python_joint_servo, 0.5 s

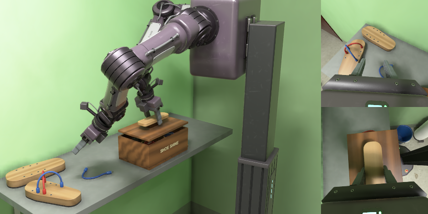R joints 94 -10 -127 91 -73 11 109, 352 -33 160, -7 -37 -93, -98 19 0, 49. L joints 38 75 -85 116 -2 -51 -80, 466 325 151, 65 17 -74, 25 -97 0, 53. Torso joints 890. Base. Camera -423 1340 729, 45 -84 -31, -88 -48 0
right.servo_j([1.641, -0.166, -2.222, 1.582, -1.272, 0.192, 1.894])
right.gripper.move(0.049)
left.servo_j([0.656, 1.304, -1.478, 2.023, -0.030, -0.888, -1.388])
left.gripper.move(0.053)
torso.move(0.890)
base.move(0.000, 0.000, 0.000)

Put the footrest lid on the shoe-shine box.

right.servo_j([1.613, -0.186, -2.241, 1.522, -1.271, 0.216, 1.855])
right.gripper.move(0.037)
left.servo_j([0.656, 1.304, -1.478, 2.023, -0.028, -0.889, -1.389])
